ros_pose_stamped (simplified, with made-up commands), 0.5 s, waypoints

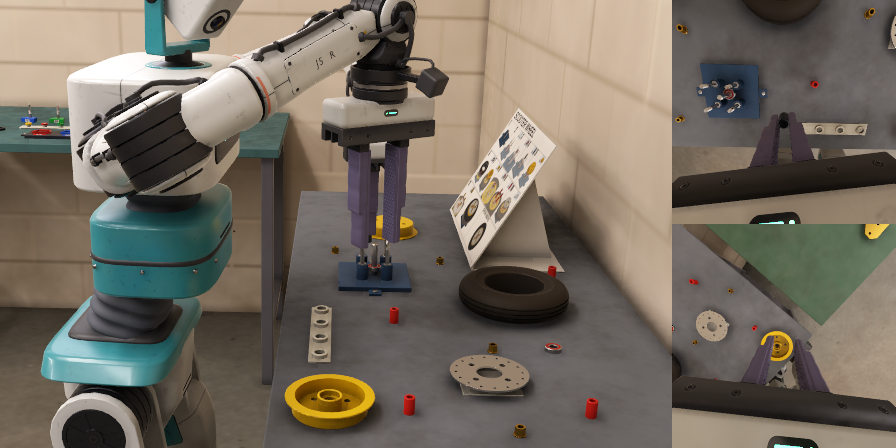R 386 -334 1151, 1 0 -100, -82 -57 0, 34. L 364 165 1002, 0 -1 -100, 23 -97 1, 16. Base. Camera 401 -1363 1486, -6 95 -30, 100 7 2
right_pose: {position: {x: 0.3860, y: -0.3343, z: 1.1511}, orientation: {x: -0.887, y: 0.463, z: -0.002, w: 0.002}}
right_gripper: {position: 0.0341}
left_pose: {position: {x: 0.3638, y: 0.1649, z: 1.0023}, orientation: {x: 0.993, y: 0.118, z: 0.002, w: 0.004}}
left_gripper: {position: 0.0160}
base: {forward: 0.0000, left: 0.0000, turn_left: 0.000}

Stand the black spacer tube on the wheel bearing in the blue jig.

right_pose: {position: {x: 0.3861, y: -0.3342, z: 1.1513}, orientation: {x: -0.887, y: 0.463, z: -0.002, w: 0.001}}
left_pose: {position: {x: 0.3749, y: 0.2875, z: 0.9925}, orientation: {x: 0.999, y: 0.042, z: 0.001, w: -0.002}}
left_gripper: {position: 0.0000}
base: {forward: -0.0001, left: 0.0000, turn_left: 0.000}
